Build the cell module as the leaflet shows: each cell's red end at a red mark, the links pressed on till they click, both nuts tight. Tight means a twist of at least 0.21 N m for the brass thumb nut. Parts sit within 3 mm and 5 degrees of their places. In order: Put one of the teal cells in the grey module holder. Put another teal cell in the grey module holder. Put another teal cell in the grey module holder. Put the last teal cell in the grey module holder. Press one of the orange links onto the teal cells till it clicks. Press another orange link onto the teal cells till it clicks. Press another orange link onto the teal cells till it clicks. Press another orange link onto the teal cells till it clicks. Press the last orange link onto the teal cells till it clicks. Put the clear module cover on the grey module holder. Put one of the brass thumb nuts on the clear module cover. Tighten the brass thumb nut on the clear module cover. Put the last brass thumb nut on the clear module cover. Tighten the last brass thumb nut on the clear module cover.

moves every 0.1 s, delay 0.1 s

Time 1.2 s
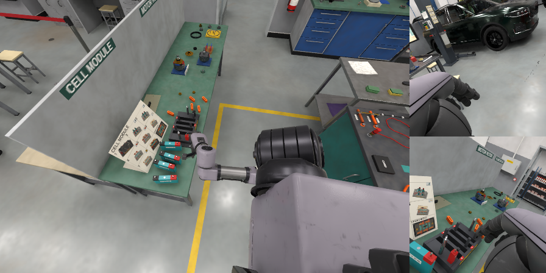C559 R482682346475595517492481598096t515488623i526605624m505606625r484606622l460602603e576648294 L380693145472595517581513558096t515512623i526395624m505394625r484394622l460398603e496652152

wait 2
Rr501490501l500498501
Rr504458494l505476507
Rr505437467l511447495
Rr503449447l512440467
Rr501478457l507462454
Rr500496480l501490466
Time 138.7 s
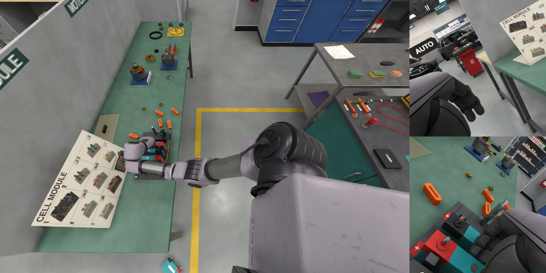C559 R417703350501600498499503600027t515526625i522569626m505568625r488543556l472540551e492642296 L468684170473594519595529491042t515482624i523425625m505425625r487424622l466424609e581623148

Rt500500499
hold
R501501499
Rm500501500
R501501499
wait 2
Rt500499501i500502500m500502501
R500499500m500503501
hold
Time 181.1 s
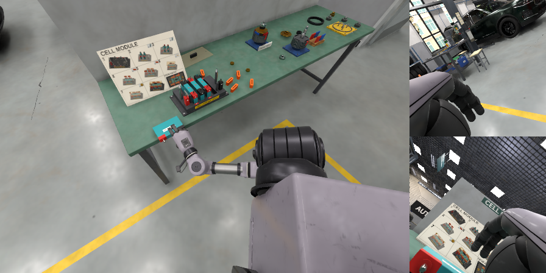C559 R460666353453549573473413541039t515521624i523575625m505574625r489540565l473538559e568650301 L468684170473594519595529491042t515482624i523425625m505425625r487424622l466424609e581623148

R502512496515500510500t500498500
R502513496515500510500
R502513496515500510500
R502513497514500509500
R501512498512500508500
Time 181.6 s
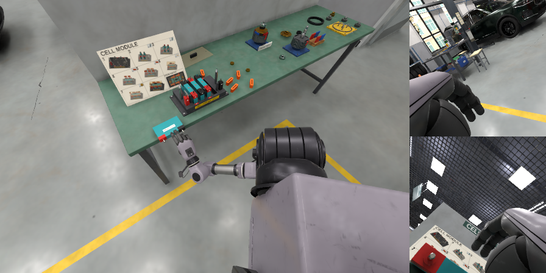C559 R461671351447518583491402515043t515518624i523576625m505576625r489540566l473538560e561652301 L468684170473594519595529491042t515482624i523425625m505425625r487424622l466424609e581623148

R500509498509500506500
R500506498506500504500
hold
R501501500501500500500
R500500501
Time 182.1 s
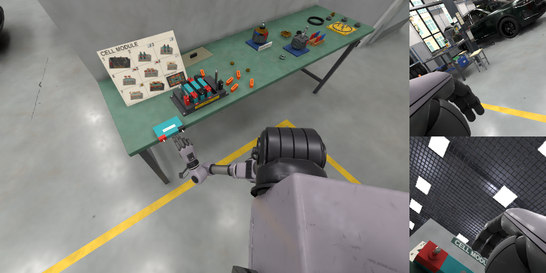C559 R461675350446500584500400500043t515518624i523576625m505576625r489540566l473538560e552654301 L468684170473594519595529491042t515482624i523425625m505425625r487424622l466424609e581623148

hold
R498499503
R495499509499499500500
R493499513
R492499514
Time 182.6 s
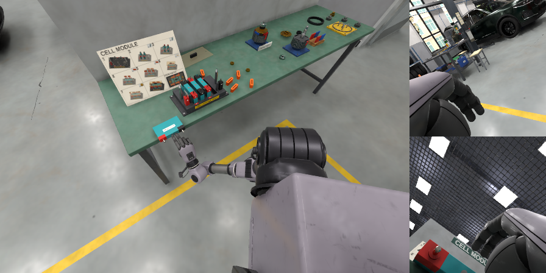C559 R461674352445500584500400500043t515518624i523576625m505576625r489540566l473538560e552654303 L468684169473594519595529491042t515482624i523425625m505425625r487424622l466424609e581623148

R493500511
R494500509
R494500509
R494500509
R495500508
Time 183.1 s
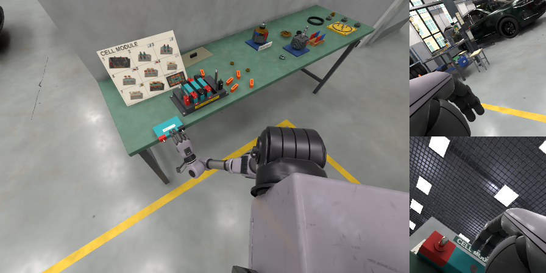C559 R457674358445500584500400500043t515518624i523576625m505576625r489540566l473538560e548653306 L468684170473594519595529491042t515482624i523425625m505425625r487424622l466424609e581623148

hold
hold
Rt500501500i500499500m500499500
Rt500504500i500495500m500496500
Rt500508500i499492500m500492500
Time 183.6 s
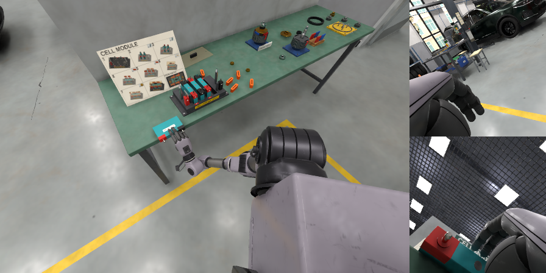C559 R456674360445500584500400500043t515518624i523576625m505576625r489540566l473538560e546653307 L468684170473594519595529491042t515482624i523425625m505425625r487424622l466424609e581623148

Rt500510500i499490500m500490500
Ri500495500
Rt500504499i500498499m500500499r500500499l500500499
Rt501514496i500496498m500497498r500500497l500500497
Rt502525491i499490496m500493496
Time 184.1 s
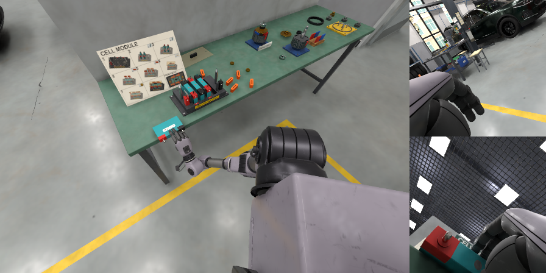C559 R456674359445500584500400500026t515525624i522567625m505566625r489540566l473538560e546653307 L468684170473594519595529491042t515482624i523425625m505425625r487424622l466424609e581623148

Rt503527490i499490497m500491496r500500497l500500497
Rt503528490i499487497m500489497r500500497l500500498
Rr500500497l500500498
Ri499487496m500489496r500500497l500500498
Rr500501497l500500498
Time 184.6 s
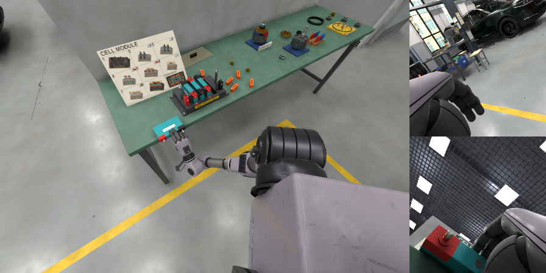C559 R456674359445500584500400500021t515528624i522564625m505564624r489540561l473538556e546653307 L468684169473594519595529491042t515482624i523425625m505425625r487424622l466424609e581623148

Rl500501498
Rt504529489m500491496r500501497l500501498
hold
hold
Rr500501499l500501499
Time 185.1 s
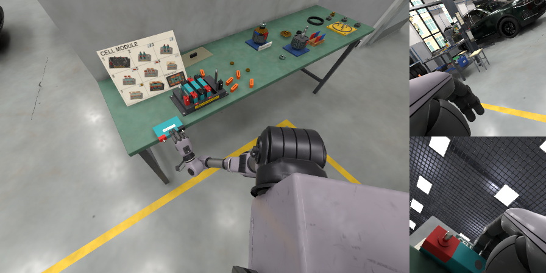C559 R456674359445500584500400500021t515527624i522563624m505564624r488541557l473539552e546653307 L468684169473594519595529491042t515482624i523425625m505425625r487424622l466424609e581623148

hold
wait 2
R499496501497500498500
R499492502493500495500
R499487503489500493500
R498485504486500491500
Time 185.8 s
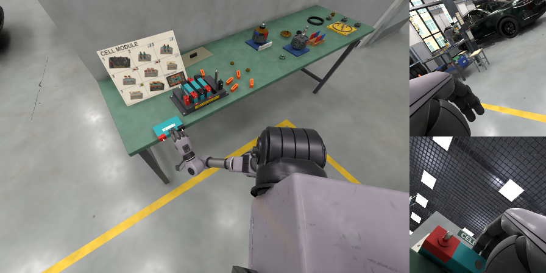C559 R455673360445509583495400507021t515527624i522563624m505564624r488542556l472539552e549653307 L468684169473594519595529491042t515482624i523425625m505425625r487424622l466424609e581623148

R497483505485500490500
R497482505485500490500
R496483506485500490500
R496484506486500491500
R496486506487500492500
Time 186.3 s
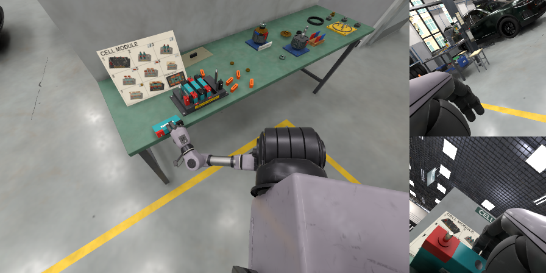C559 R454666363450541576477409535021t515527624i522563624m505564624r488542556l472539552e561650308 L468684170473594519595529491042t515482624i523425625m505425625r487424622l466424609e581623148

R495487506488500492500
R495488507489500492500
R495488507489500493500
R495489507489500493500
R495490507489500493500
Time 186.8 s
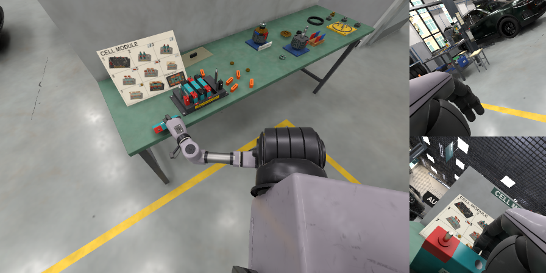C559 R452661365457564564465423554021t515528624i522564624m505564624r488542556l472539552e562649311 L468684169473594519595529491042t515482624i523425625m505425625r487424622l466424609e581623148

R495490508490501493500
R494489509490501493500
R494489509489500492500
R493488510489500492500
R493487511488500492500
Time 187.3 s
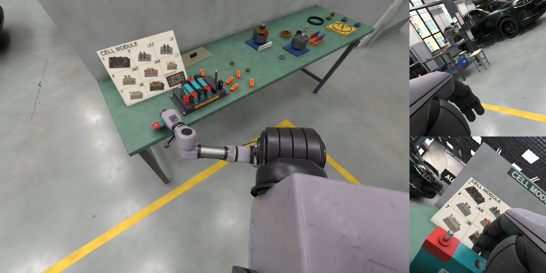C559 R449658369468581548455442568021t515528624i522564625m505564624r488542556l472539552e556648316 L468684169473594519595529491042t515482624i523425625m505425625r487424622l466424609e581623148

R492486511488500492500
R492486512487500491500
R491485513486500490500
R491484513486500490500
R490483514486500490500
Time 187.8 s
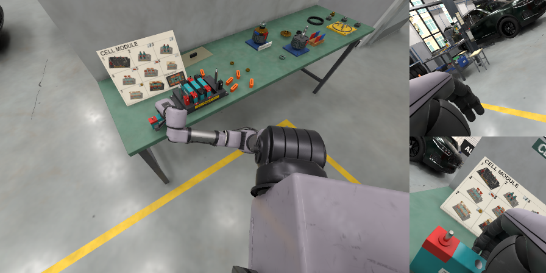C559 R446653375482595526447469579021t515528624i522564625m505565624r488542556l472540552e546643330 L468684169473594519595529491042t515482624i523425625m505425625r487424622l466424609e581623148

R491483514486501490500
R491483514486501490500
R493486511489500493500
R494489508492500495500t504527490m500489495r500501500l500501499
R497493505495500497500
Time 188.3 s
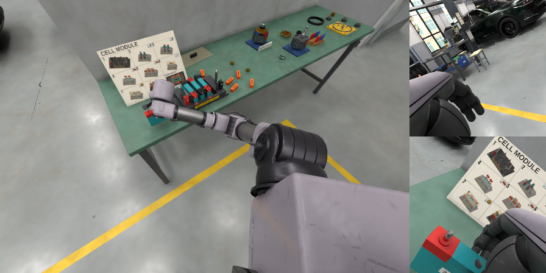C559 R442647380498600503445497583021t515529624i522565625m505565624r488542556l472540551e531633342 L468684170473594519595529491042t515482624i523425625m505425625r487424622l466424609e581623148

hold
hold
hold
R500486500
R500473501
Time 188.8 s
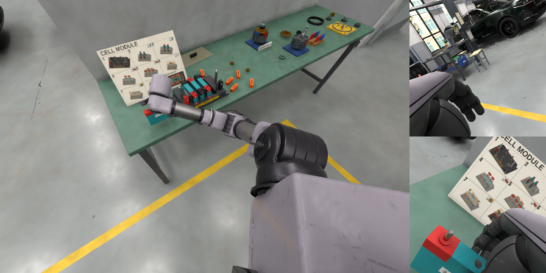C559 R442646380500600499445501584021t515529624i522565625m505565624r488543556l472540551e529632343 L468684169473594519595529491042t515482624i523425625m505425625r487424622l466424609e581623148

R499459502
R499451503
R500446506500501500500
R501447512500504499500
R502455526501508499500
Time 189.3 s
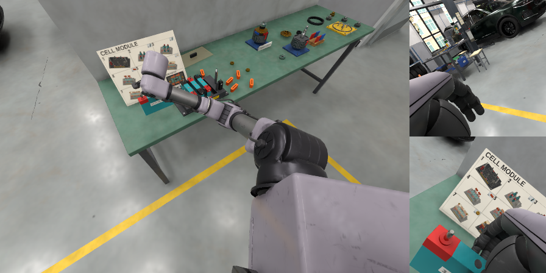C559 R442624382500600500446500584021t516529624i522565625m505565624r488543556l472540551e523624349 L468684169473594519595529491042t515482624i523425625m505425625r487424622l466424609e581623148

R503464538501511500500
R506476548501514500500
R508484553501516500500
R508493555501517499500
R508497554502518499500
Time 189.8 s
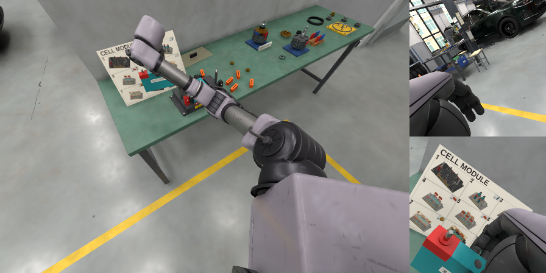C559 R445610404500600500467500594021t516529624i522565625m505565624r488543556l472540551e513613353 L468684169473594519595529491042t515482624i523425625m505425625r487424622l466424609e581623148

R511499553502519499500
R513499550502519500500
R516500546502519500500
R517500542502519499500
R520500537502519499500t502526490i499486495m500488495
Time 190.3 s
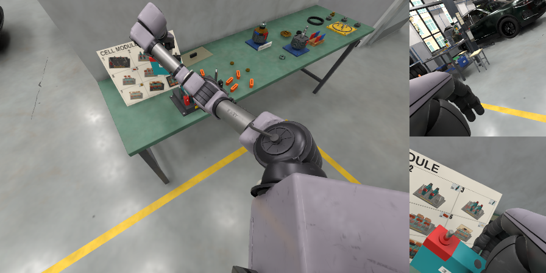C559 R452611430501600500501500600021t516529624i522565625m505565624r488543556l472540551e502604354 L468684169473594519595529491042t515482624i523425625m505425625r487424622l466424609e581623148

R522499532502519499500
R526499527502519499500
R529499523502519498500
R531499517502519498500
R533499512502519499500
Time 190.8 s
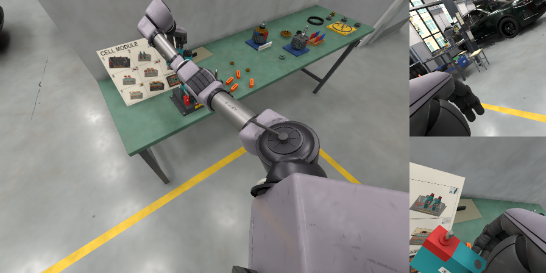C559 R466612445504600501535498594021t515529624i522565625m505565624r488543556l472540551e496592355 L468684169473594519595529491042t515482624i523425625m505425625r487424622l466424609e581623148

R536499507501519499500
R539500503501519498500
R541500499500519498500
R542502496500519499500
R543508493500519499500
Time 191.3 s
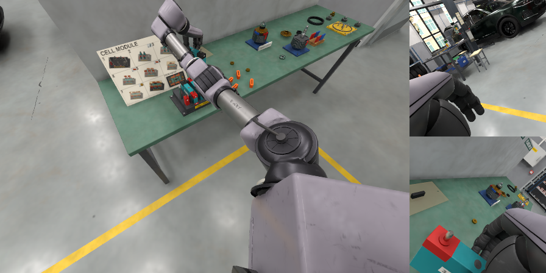C559 R486613446505600500564496576021t515529624i522565625m505565624r488543556l472540551e503592358 L468684169473594519595529491042t515482624i523425625m505425625r487424622l466424609e581623148

R543516491500518499500
R537529492500515499500
R527539494499511499500
R515544496499506500500
R505540499500502500500
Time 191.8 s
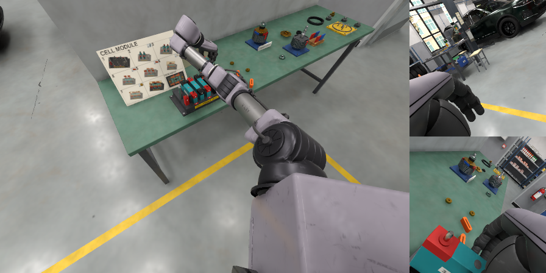C559 R504629442507600499582495557021t515529624i522565625m505565624r488543556l472540551e523601362 L468684169473594519595529491042t515482624i523425625m505425625r487424622l466424609e581623148

R501532501
R500523501
R500510501
hold
hold
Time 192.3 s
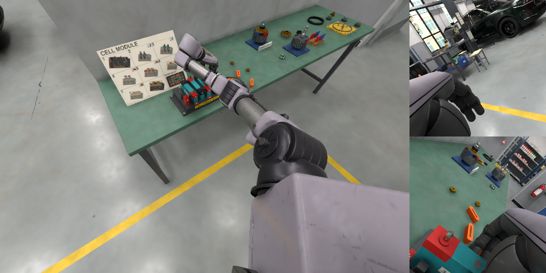C559 R505643442507600499583495556021t515529624i522565625m505565624r488543556l472540551e527607360 L468684169473594519595529491042t515482624i523425625m505425625r487424622l466424609e581623148

hold
hold
hold
hold
R500496502
hold
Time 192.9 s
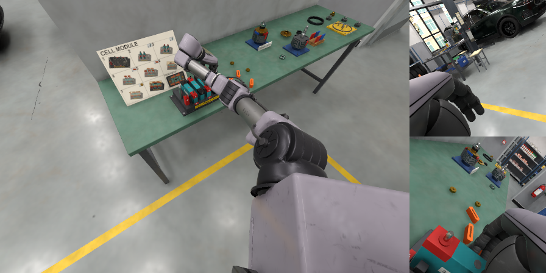C559 R505643442507600499583495556021t515529624i522565625m505565624r488543556l472540551e527607360 L468684169473594519595529491042t515482624i523425625m505425625r487424622l466424609e581623148

hold
Rt504525491
hold
R500498502499501500500
R500501502497502500500
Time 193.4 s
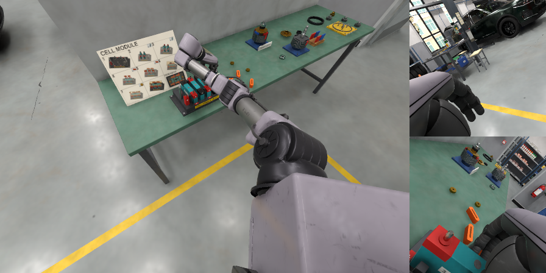C559 R505642442507600499583495556021t516529624i522565625m505565624r488543556l472540551e527607360 L468684169473594519595529491042t515482624i523425625m505425625r487424622l466424609e581623148

R499503501
R499504501
R499504502499500499500
R498502503
R498500503502500501500
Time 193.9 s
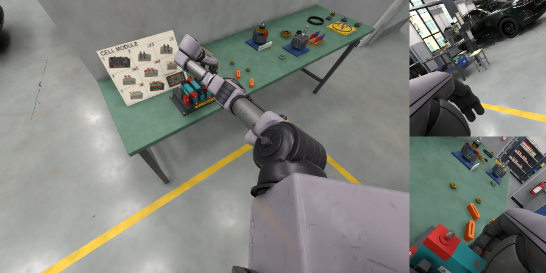C559 R505645442507600495584497555021t516528624i522565624m505565624r488543556l472540551e521606359 L468684169473594519595529491042t515482624i523425625m505425625r487424622l466424609e581623148

R500504501504500502500
R501508498503500502500
R500510498502500502500
R499510499
R498507501501499501500
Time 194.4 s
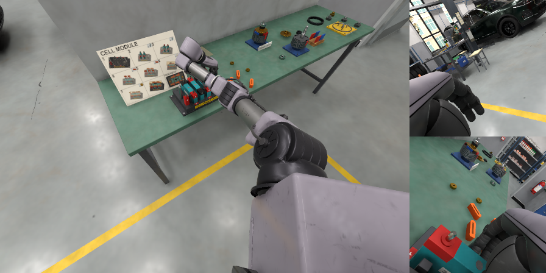C559 R505647442505600499584496554021t513528623i522564624m505564624r488543556l472540551e527608360 L468684169473594519595529491042t515482624i523425625m505425625r487424622l466424609e581623148

Rt506528490i499488497m500490496
hold
R497502503
hold
hold
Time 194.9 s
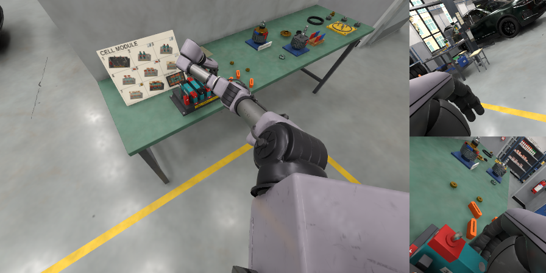C559 R505648441505600500584496554021t511529623i522565625m505565624r488543556l472540551e528609360 L468684169473595519595529491042t515482624i523425625m505425625r487424622l466424609e581623148

R497497503
R497493503
R497491504499499500500
R498491503498499499500
R499491504496499498500t505526490i499486495m500488495
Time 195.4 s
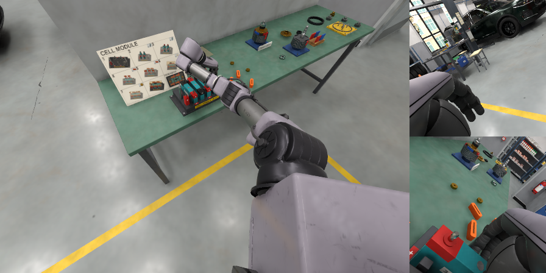C559 R505647442505600499584496555021t512529623i522565625m505565624r488543556l472540551e528608360 L468684169473594519595529491042t515482624i523425625m505425625r487424622l466424609e581623148

R499491505494499496500
R497493504493499496500t503525491m500489495
R496494503495498497500
R498495502497499498500
hold
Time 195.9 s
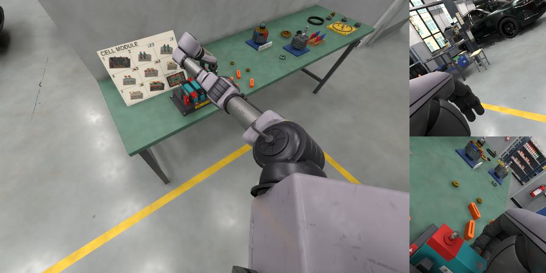C559 R504644443510599490582498557021t513529623i522565625m505565624r488543556l472540551e514603359 L468684169473594519595529491042t515482624i523425625m505425625r487424622l466424609e581623148

hold
Rt504526490m500488495
hold
R501498499501500500500
R502498498502500501500
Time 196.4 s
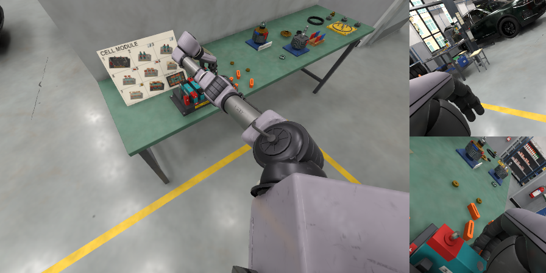C559 R504644443511599489582498557021t512529623i522565625m505565624r488543556l472540551e512602359 L468684169473594519595529491042t515482624i523425625m505425625r487424622l466424609e581623148

R502501498
R501503500
R499502503
R498500505t503526490
R499501503502500501500
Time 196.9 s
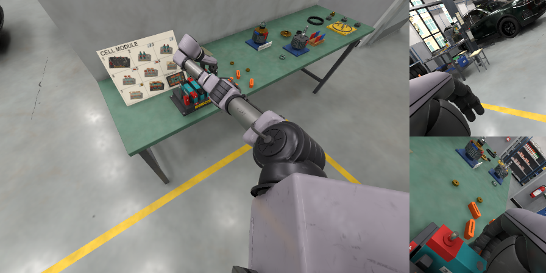C559 R505646442510599490582497557021t512529623i522565625m505565624r488543556l472540551e516605359 L468684169473594519595529491042t515482624i523425625m505425625r487424622l466424609e581623148

R501504499504500502500
R503507497503500502500
R503509496501500501500
R503510496
hold
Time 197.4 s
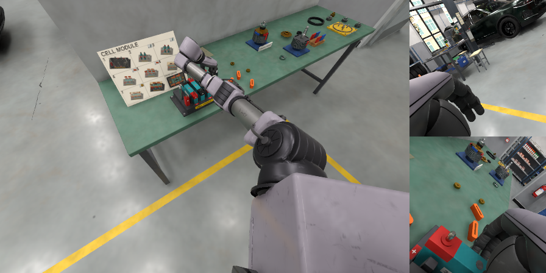C559 R504648443508600496582496557021t513529623i522565625m505565624r488543556l472540551e522608358 L468684170473594519595529491042t515482624i523425625m505425625r487424622l466424609e581623148

Rt501526490
hold
R504507495
R504502495
R505497495499500501500
R506494495499501502500
R505492495499501503500
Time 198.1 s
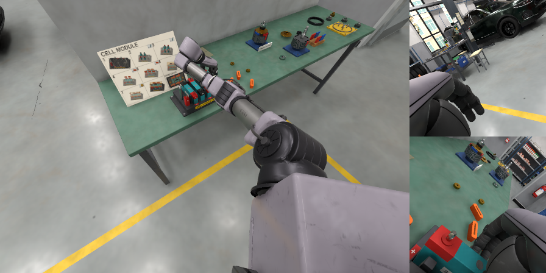C559 R505647442507600496582497557021t512529623i522566625m505565624r488543556l472540551e523608359 L468684170473594519595529491042t515482624i523425625m505425625r487424622l466424609e581623148

hold
R502497498
hold
hold
R500498504498500498500
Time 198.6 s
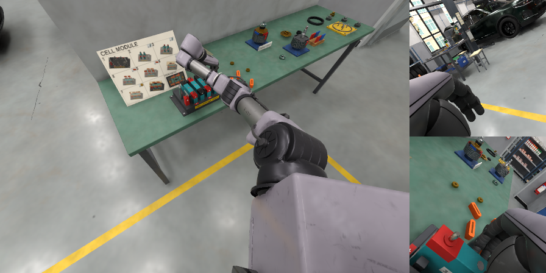C559 R505645441504600495583499556021t511529623i522565625m505566625r488543556l472540551e528606361 L468684170473594519595529491042t515482624i523425625m505425625r487424622l466424609e581623148

R497498506497500496500
R495500503498499497500
R497502502
R500503503
R498503504
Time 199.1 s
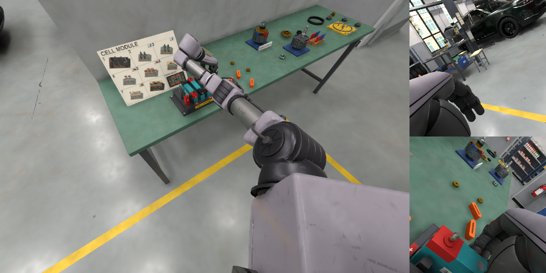C559 R505646442508599492582498557021t510530623i522565625m505566625r488543556l472540551e520606359 L468684169473594519595529491042t515482624i523425625m505425625r487424622l466424609e581623148

R498505502502500501500
R500507499504500502500
R501511498503499503500
R501514497501499502500
Rt508526490m500489495
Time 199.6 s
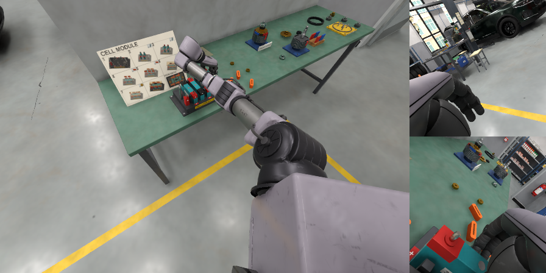C559 R505647443506600497583496556021t510529623i522565625m505565624r488543556l472540551e523607359 L468684170473594519595529491042t515482624i523425625m505425625r487424622l466424609e581623148

hold
hold
hold
R500508498
R500504498
R500502499498500500500
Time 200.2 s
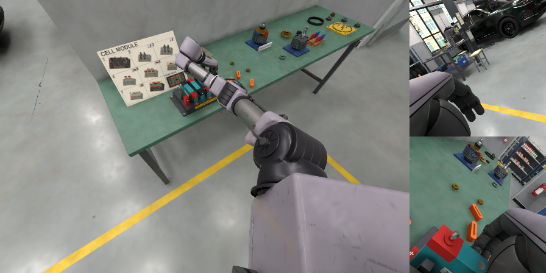C559 R505647442506600497583496556021t511529623i522565625m505565624r488543556l472540551e525608359 L468684170473594519595529491042t515482624i523425625m505425625r487424622l466424609e581623148

R499498502498500499500
R496495505497500498500
R496496504496500497500
R497499501497500497500
hold
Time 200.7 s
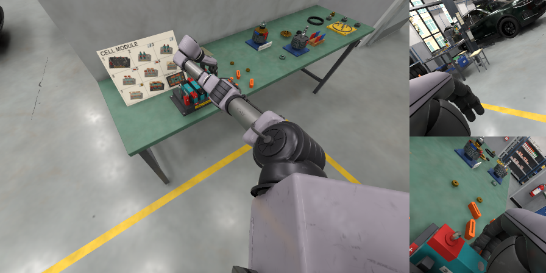C559 R505647442510599491583497556021t512529623i522565625m505565624r488543556l472540551e517605359 L468684169473594519595529491042t515482624i523425625m505425625r487424622l466424609e581623148

hold
hold
R500496501500500501500
R500493501
R501493500500500501500
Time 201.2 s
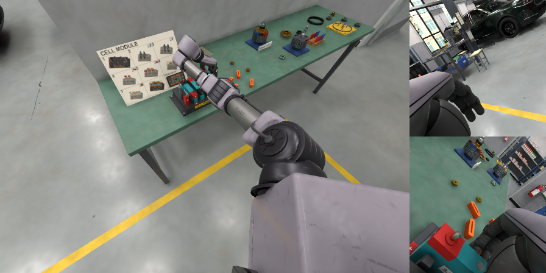C559 R505646442510599491583497556021t512529623i522565625m505565624r488543556l472540551e515605358 L468684169473594519595529491042t515482624i523425625m505425625r487424622l466424609e581623148

Rt504527490i499487496
R501497500
hold
hold
R500496501 L500499501
R500492501e503495501 L500495501e500495500
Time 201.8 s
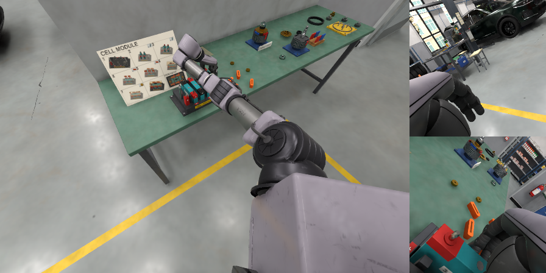C559 R505645442509599491583497556021t512529623i522565625m505565624r488543556l472540551e518605359 L468684169473594519595529491042t515482624i523425625m505425625r487424622l466424609e581623148

R500487501e503490500 L500490501e500489500
R500481501e502483500 L500485501e500483500
R499477502e501480500 L500480501e500480500
R499472501e501478501 L499475501e501478498
R500473501500500500500t503526490e502478501 L499476501e500479498
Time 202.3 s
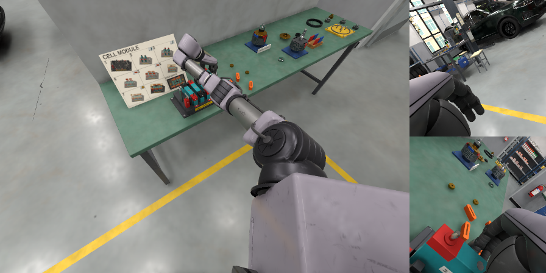C559 R505645442509599491583497556021t512529623i522565625m505565624r488543556l472540551e518605359 L468683169473594519595529491042t515482624i523425625m505425625r487424622l466424609e581623148

R500475501e501478501 L500478501e500479500
R500477501e500478500 L500480501e500479501
R500477501e500478500 L500480501e500479501
R500476501e500478500 L499479501e500479500
R500475501e500478500 L500478501e500479500
